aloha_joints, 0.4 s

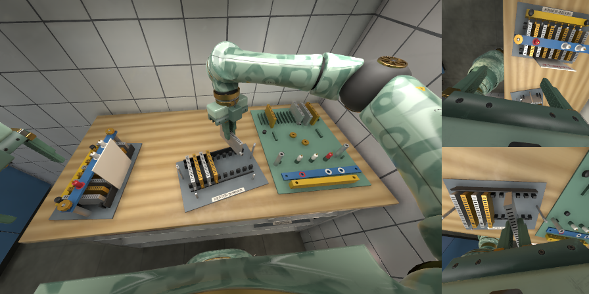R joints 99 18 -92 87 137 -119 81, 477 -68 156, -15 -9 -98, 48 -88 1, 11. L joints 63 85 -31 139 156 -136 6, 301 344 248, 1 0 -100, 98 -18 1, 110. Torso joints 309. Base. Camera 152 -7 517, 61 -6 -79, -10 -100 0
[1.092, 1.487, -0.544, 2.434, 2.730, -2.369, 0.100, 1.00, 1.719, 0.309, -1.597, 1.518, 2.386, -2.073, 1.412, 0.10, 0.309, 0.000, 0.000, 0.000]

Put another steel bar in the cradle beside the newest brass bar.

[1.095, 1.485, -0.545, 2.435, 2.733, -2.372, 0.105, 1.00, 1.647, 0.242, -1.658, 1.561, 2.253, -1.874, 1.674, 0.00, 0.309, 0.000, 0.000, 0.000]
